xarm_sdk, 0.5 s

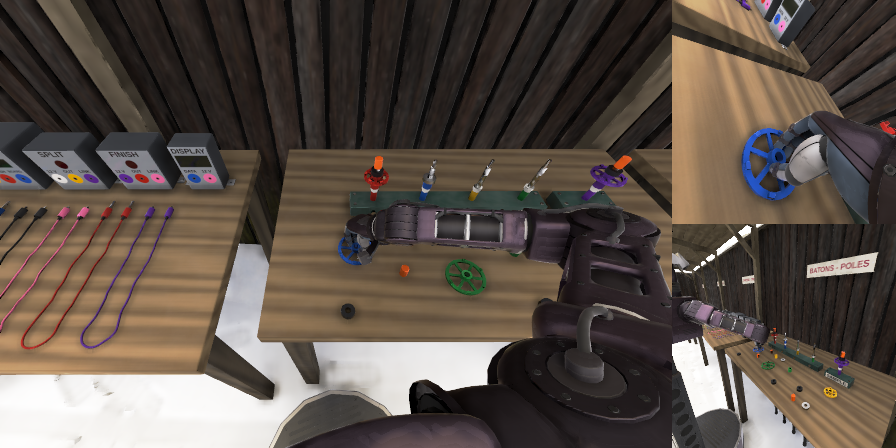R 444 -191 16, 1 0 -100, 96 28 1, 14, tips 12 26 104, 20 54 106, 5 52 105, -8 34 53, -17 33 48. Base. Camera 122 -27 559, 58 -20 -79, -33 -95 0
arm.set_servo_cartesian([444.3, -190.8, 15.6, 179.6, 0.3, 106.5])
arm.set_gripper_position(147)
arm.move_thumb(11.9, 26.3, 104.3)
arm.move_index(19.9, 53.9, 105.8)
arm.move_middle(4.7, 51.8, 104.8)
arm.move_ring(-8.3, 33.6, 52.8)
arm.move_little(-17.4, 32.7, 47.9)
base.move(0.0, 0.0, 0.0)

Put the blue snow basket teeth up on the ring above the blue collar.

arm.set_servo_cartesian([448.8, -202.9, 76.3, 179.6, 0.2, 108.8])
arm.set_gripper_position(0)
arm.move_thumb(15.5, 45.1, 97.4)
arm.move_index(18.2, 40.8, 101.7)
arm.move_middle(4.7, 43.7, 100.9)
arm.move_ring(-8.2, 33.5, 49.2)
arm.move_little(-17.2, 32.8, 44.3)
base.move(-0.1, -0.2, 0.0)
